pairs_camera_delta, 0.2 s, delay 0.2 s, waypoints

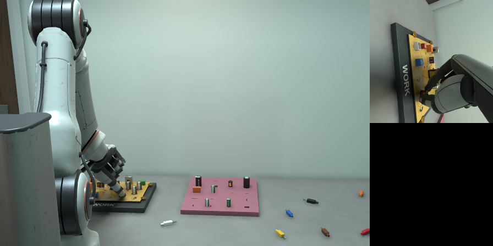R -209 215 1452, 54 69 49, -49 -21 84, 0, tips 32 52 177, 30 84 178, 8 57 91, -14 53 83, -30 54 77. Base. Camera 593, -3 -97 -23

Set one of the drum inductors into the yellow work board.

position x=+1 y=-2 z=+0 thumb thumb_x=+0 thumb_y=+4 thumb_z=-1 index index_x=+1 index_y=-4 index_z=-1 middle middle_x=+0 middle_y=+0 middle_z=+0 ring ring_x=-1 ring_y=-1 ring_z=+1 little little_x=+1 little_y=+0 little_z=+0 | base forward=+0 left=+0 turn_left=+0.0
